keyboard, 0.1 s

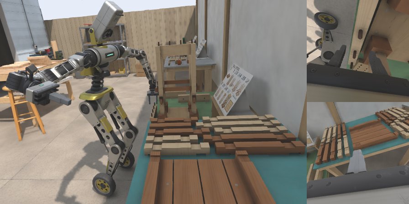R -329 221 673, 90 37 -22, -23 -2 -97, 0. L -58 695 1858, -4 94 -34, 99 0 -11, 59. Base. Camera 855, -3 35 94, 100 8 0

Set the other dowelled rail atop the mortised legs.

L> f11 s4
